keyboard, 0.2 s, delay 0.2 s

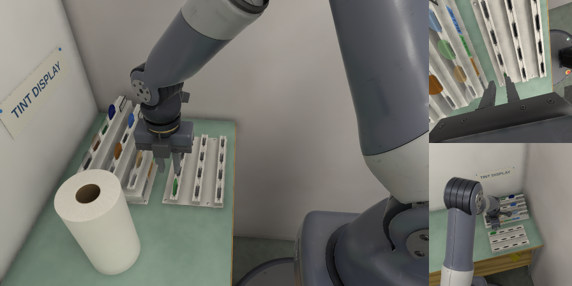R -87 488 408, 1 100 0, 100 -1 -7, 23. Base. Camera 563, 2 71 71, 100 -3 0

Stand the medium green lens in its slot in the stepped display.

> d1 f15 s2
